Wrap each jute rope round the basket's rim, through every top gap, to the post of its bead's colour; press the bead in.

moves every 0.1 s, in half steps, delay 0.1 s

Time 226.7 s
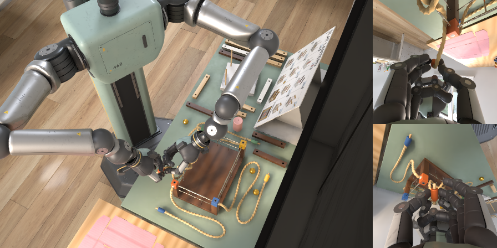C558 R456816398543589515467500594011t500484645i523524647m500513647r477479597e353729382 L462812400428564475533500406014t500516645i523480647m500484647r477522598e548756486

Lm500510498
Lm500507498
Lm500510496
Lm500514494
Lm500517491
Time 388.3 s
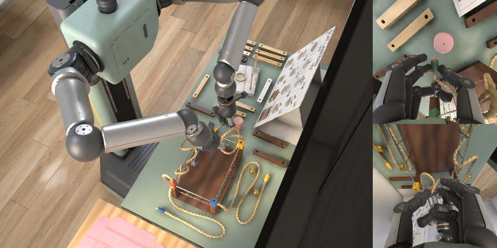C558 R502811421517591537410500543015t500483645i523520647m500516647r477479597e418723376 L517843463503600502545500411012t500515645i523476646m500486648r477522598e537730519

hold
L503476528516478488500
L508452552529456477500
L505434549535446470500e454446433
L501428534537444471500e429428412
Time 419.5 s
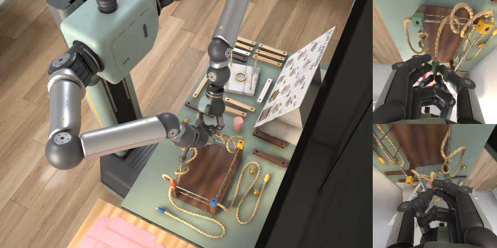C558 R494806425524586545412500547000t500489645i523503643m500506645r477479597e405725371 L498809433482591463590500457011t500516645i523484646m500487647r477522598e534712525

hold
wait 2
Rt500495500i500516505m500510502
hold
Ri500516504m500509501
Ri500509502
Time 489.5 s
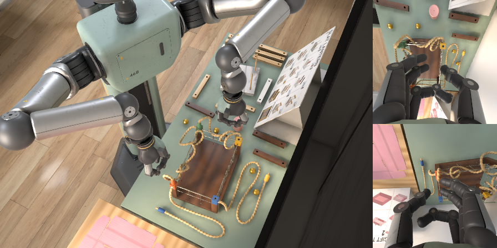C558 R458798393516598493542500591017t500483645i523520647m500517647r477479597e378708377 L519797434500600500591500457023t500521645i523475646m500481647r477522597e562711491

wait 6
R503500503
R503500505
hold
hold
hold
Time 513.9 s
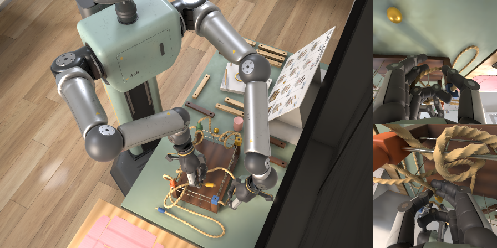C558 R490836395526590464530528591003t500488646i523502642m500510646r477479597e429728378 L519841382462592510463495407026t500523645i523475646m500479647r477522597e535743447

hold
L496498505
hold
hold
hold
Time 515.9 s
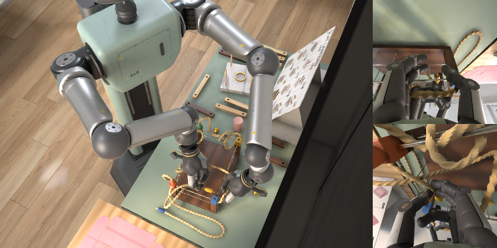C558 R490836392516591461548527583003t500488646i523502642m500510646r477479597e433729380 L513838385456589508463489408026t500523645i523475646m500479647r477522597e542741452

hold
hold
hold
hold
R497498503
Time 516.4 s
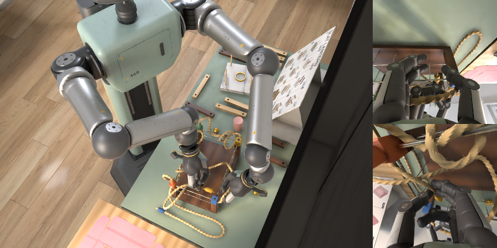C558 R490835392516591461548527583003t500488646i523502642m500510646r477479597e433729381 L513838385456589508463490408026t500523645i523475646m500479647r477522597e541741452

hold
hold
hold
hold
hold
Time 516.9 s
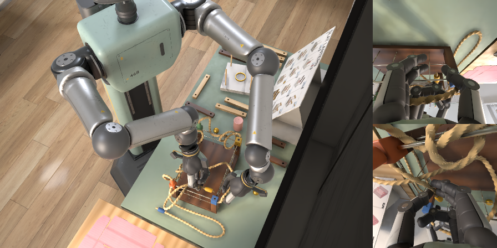C558 R490835392516591461548527583003t500488646i523502642m500510646r477479597e433729381 L513838385456589508463490408026t500523645i523475646m500479647r477522597e541741452

hold
R516500494499500498500 L498500501501498502500
R534502489 L496504501503494505500
R541506486497500495500 L496506501503494505500
R541510488497500495500 L496506499502494507500
R538510492497500495500e518512509 L494504498502494507500
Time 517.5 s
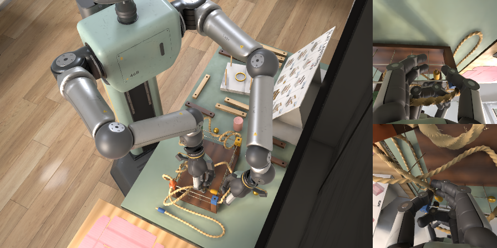C558 R496836390518590460549527583003t500488646i523502642m500510646r477479597e435730381 L513839385453588508466490406026t500523645i523475646m500479647r477522597e541742452

R532504496497500495500e514506508 L494504500503494505500
R519500499e507504504 L496502501
Re502504501
R499498502501500498500 L497498503500500500500
hold
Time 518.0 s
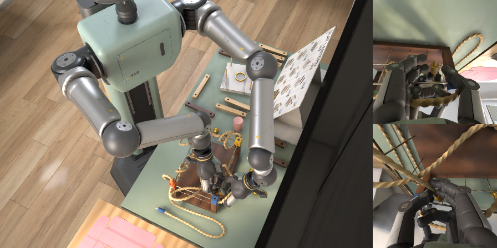C558 R503838389520589459549527583003t500488646i523502642m500510646r477479597e439732383 L512840384449586507470491405026t500523645i523475646m500479647r477522597e541745451

hold
hold
Lt500494500m500507500
hold
Lm500507499
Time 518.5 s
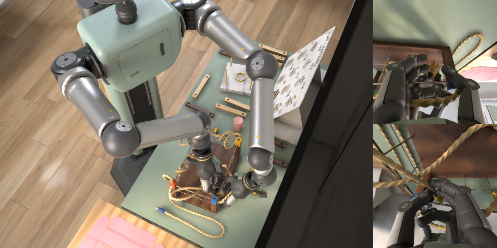C558 R503838389521589459550526583003t500488646i523502642m500510646r477479597e439732383 L512840384449586507470491405024t500522645i523475646m500480647r477522597e541745452

Lm500508498
Lm500508498
Lt500498500
Lt500496500m500507499
Lt500494500m500508498
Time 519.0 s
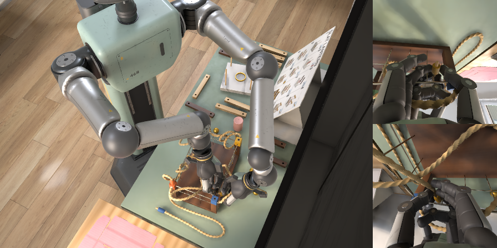C558 R503838389521589459550526583003t500488646i523502642m500510646r477479597e438732383 L512840384449586507470491405013t500518645i523475646m500488646r477522597e541745452

Lt500493499
Lt500491498
Lt500491497
hold
hold
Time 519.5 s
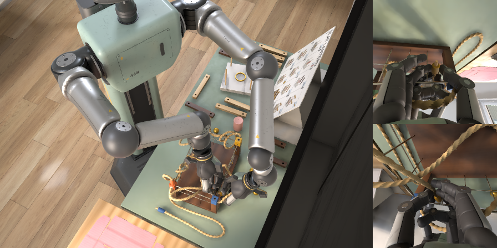C558 R503838389521589459550526583003t500488646i523502642m500510646r477479597e438732383 L512840384449586507470491405011t500516646i523475646m500487647r477522597e541745452

hold
Rt500495499i500516504m500507500
hold
Ri500516504
hold
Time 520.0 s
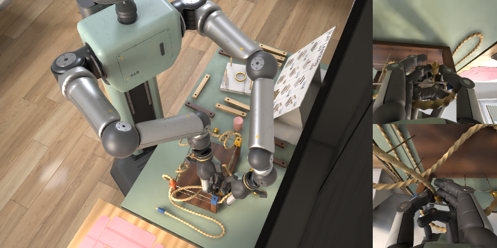C558 R503838389521589459550526583009t500486645i523511645m500513646r477479597e438732383 L512840384449586507470491405011t500516646i523475646m500487647r477522597e541745451

Rt500499500
hold
hold
hold
hold
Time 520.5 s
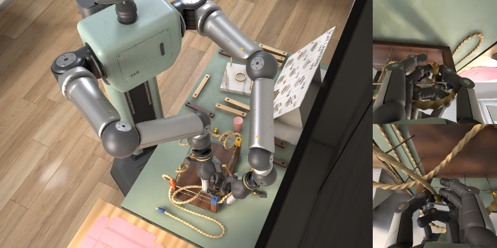C558 R503838389521589459550526583015t500484645i523519647m500516646r477479597e438732383 L512840384449586507470491405011t500516646i523475646m500487647r477522597e541745451

hold
hold
R498496501 L499498502
R493480509 L504490499
R489462518 L511480497
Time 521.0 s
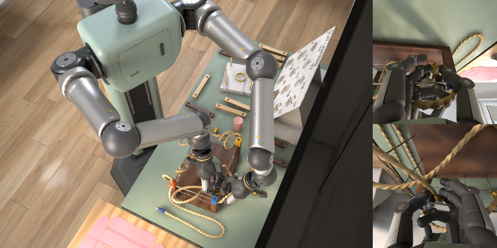C558 R503837389521589459550527583015t500484645i523519647m500516646r477479597e438732383 L513840384449586507470491405011t500516646i523475646m500487647r477522597e541745451

R487450525 L516466496498504491500
R484444527e498446514 L519456497497506482500
R480438526500498500500e491432516 L519446499495508474500
R473434522504496499500e468438504 L516442500494510469500
R458432509512490493500 L518442497496506470500
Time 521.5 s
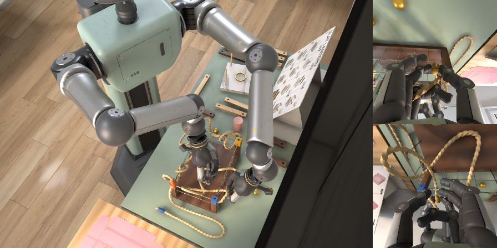C558 R499823395522589460549526583015t500484645i523519647m500516646r477479597e437720386 L518829383462592507464492407011t500516646i523475646m500487647r477522597e540736451

R441432494518484488500 L516446494497502472500
R433434486520482487500e344490442 L514452494499500473500
R440440485520482489500e349506454 L512456495499498475500
R463460492512488493500 L509472498500498484500
hold
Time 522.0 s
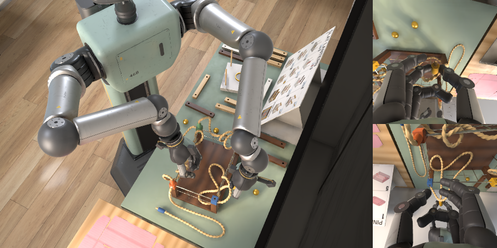C558 R484806393535591478538508592015t500484645i523519647m500516646r477479597e404713375 L523816381486599505462499407011t500516646i523475646m500487647r477522597e535722451

hold
hold
hold
hold
R496498501 L495496503
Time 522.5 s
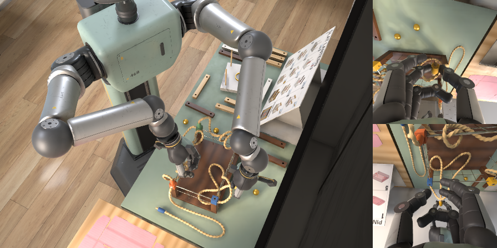C558 R485806393535591479537507592015t500484645i523519647m500516646r477479597e400713374 L524816381487599506462500407011t500516646i523475646m500487647r477522597e533721451

R496498501 L496496501
hold
hold
hold
R489496480503504497500 L497454518481514493500e550480545
R477494456508506494500 L496408530461526485500e595464592
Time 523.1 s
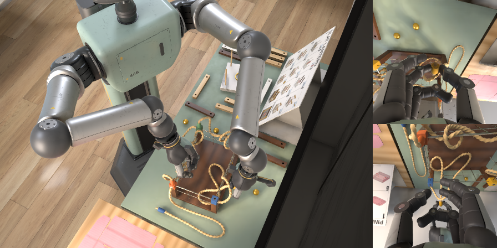C558 R484805392535591479537507592015t500484645i523519647m500516646r477479597e397714374 L523816381488599505461499408011t500516646i523475646m500487647r477522597e537719454

R471494446510508494500 L498376537449532482500e599462614
R467494439510508494500 L497366543444538478500e582460624
R463492430510508492500 L498354545440542475500
R461492423511510491500 L497344547435544474500
R462494425511510491500 L495346548435546474500
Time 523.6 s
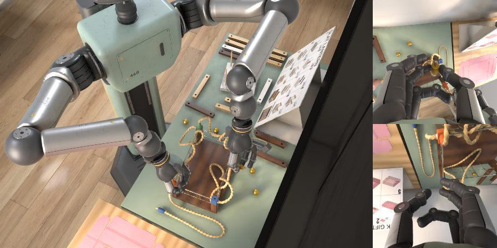C558 R476804377539591484544497590015t500484645i523519647m500516646r477479597e378720372 L523784389500592461433471431011t500516646i523475646m500487647r477522597e556709482

R468494435508508492500 L497352555433548473500
R474494449507506496500 L500358562429550472500e546548672
R484496467505504497500 L501368571426552474500e536582678
R493496481 L504376578426552474500e519608673
R496498493501502498500 L505382580427550472500e499614655
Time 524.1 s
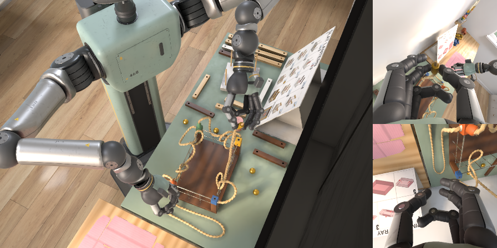C558 R468803361544589489549487586015t500484645i523519647m500516646r477479597e363726374 L522740405486544411405468499011t500516646i523475646m500487647r477522597e570722537

L503380580429550472500
L504384569440542477500
L506388560453532483500
L508392546472520490500
L508396538488510497500
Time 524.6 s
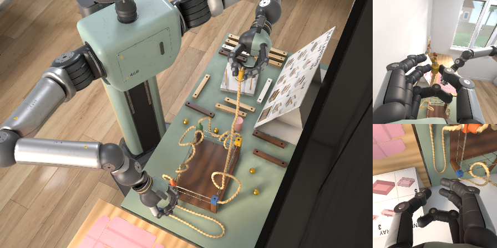C558 R468803360544589489550486586015t500484645i523519647m500516646r477479597e363726374 L523708423458500409409501542011t500515646i523475646m500487647r477522597e566738559

L509396534496506499500
L508402531
L503434519
L500476508
hold
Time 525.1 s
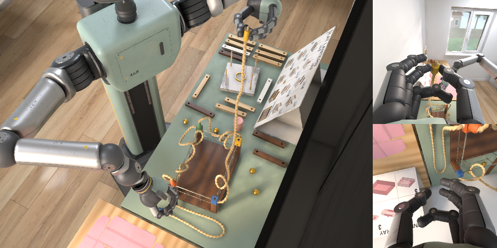C558 R468803360544589489550486586015t500484645i523519647m500516646r477479597e363726374 L525686430454498411411503546011t500515646i523475646m500487647r477522597e566734557

hold
hold
hold
hold
R499498502 L498500499
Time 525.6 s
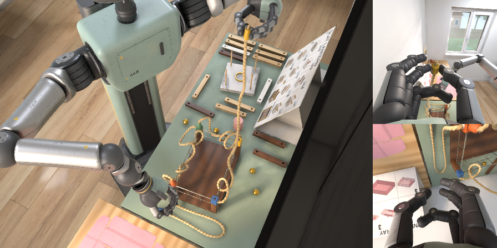C558 R468803360544589489550486586015t500484645i523519647m500516646r477479597e363726374 L526686430454498411411503546011t500515646i523475646m500487647r477522597e566734557

hold
hold
hold
hold
hold
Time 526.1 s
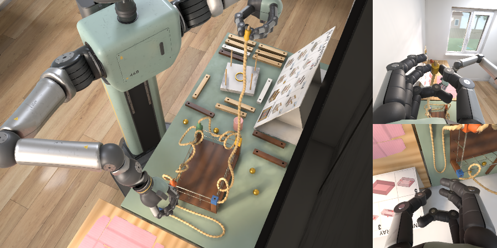C558 R468803360544589489550486586015t500484645i523519647m500516646r477479597e363726374 L526686430454498411411503546011t500515646i523475646m500487647r477522597e566734557

hold
hold
hold
hold
hold
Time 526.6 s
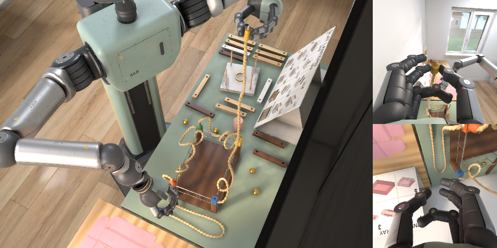C558 R468803360544589489550486586015t500484645i523519647m500516646r477479597e363726374 L526686430454498411411503546011t500515646i523475646m500487647r477522597e566734557

hold
hold
hold
hold
L501470511
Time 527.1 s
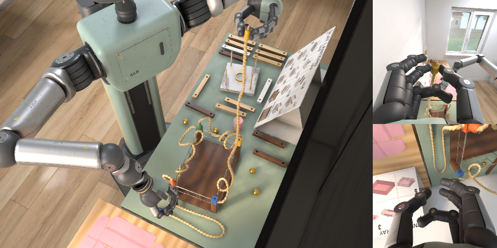C558 R468803360544589489550486586015t500484645i523519647m500516646r477479597e363726374 L526686430454498411411503546011t500515646i523475646m500487647r477522597e566734557

L499442518e499474489
L474444520500502494500
L444464516499506487500
L412482511501510482500
L392496508500512477500
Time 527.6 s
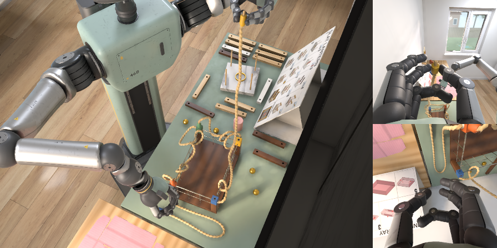C558 R468803360544589489550486586015t500484645i523519647m500516646r477479597e363726374 L521676433452500412412507547011t500515646i523475646m500487647r477522597e566728554

L382502507499514475500
L378504508499514473500e494446467
L377504510499514473500e490438462
L379504510501514475500e486434461
L379504508501514475500
